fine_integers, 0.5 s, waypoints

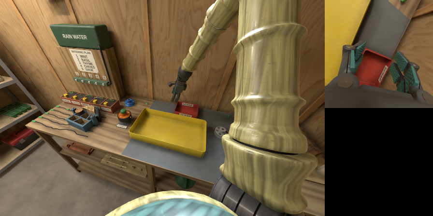R 713 -517 189, 33 2 -94, 75 -61 25, 71. Base. Head -31 39. Camera 124 -46 682, 66 -40 -63, -52 -85 0
71259,-51711,18940,26602,13241,4662,7055,0,0,0,-5491,6823

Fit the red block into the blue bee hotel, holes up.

71259,-51711,18940,26647,13158,4616,7055,7,-1,-3169,-5423,6827
